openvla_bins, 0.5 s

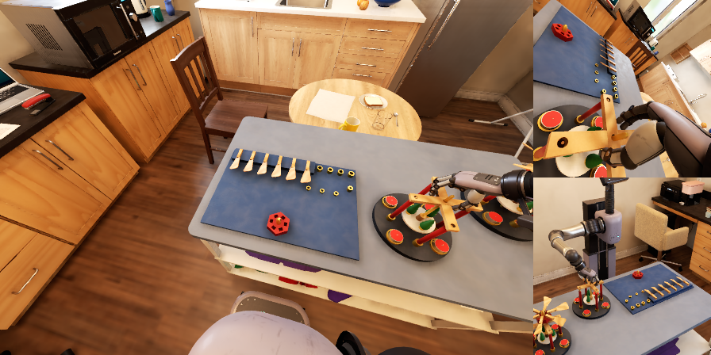R 468 57 500, 1 59 81, -55 -67 50, 41, tips 14 12 104, 20 66 106, 6 65 106, -9 36 47. Base. Camera 606, 0 -59 -81

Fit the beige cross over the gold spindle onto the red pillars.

128 126 124 128 128 128 130 127 129 128 128 127 128 127 130 127 128 126 132 128 128 128
